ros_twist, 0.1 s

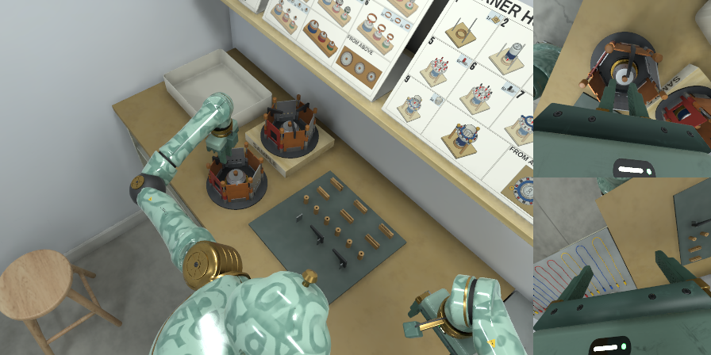R 402 -88 323, 0 0 -100, 0 100 0, 110. L 263 654 152, 1 0 -100, 80 60 0, 22. Base. Camera 21 -150 1169, 25 53 -81, 90 -45 -1

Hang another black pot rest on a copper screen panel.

right_twist: {linear: {x: 0.000, y: 0.000, z: 0.000}, angular: {x: 0.00, y: 0.00, z: 0.00}}
right_gripper: {position: 0.110}
left_twist: {linear: {x: 0.102, y: -0.209, z: 0.013}, angular: {x: -0.23, y: -0.21, z: -0.31}}
left_gripper: {position: 0.025}
cmd_vel: {linear: {x: 0.000, y: 0.000}, angular: {z: 0.00}}
